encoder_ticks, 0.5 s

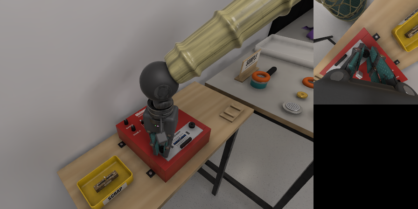R joints 152 21 46 127 -44 -55 116, 509 -18 96, 1 1 -100, 75 66 1, 18. Torso joints 410. Camera 208 162 564, 66 -37 -65, -54 -84 -6
3773,2292,2576,3495,1550,1424,3372,18,410

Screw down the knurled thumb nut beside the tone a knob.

3832,2235,2511,3496,1633,1478,3625,9,409
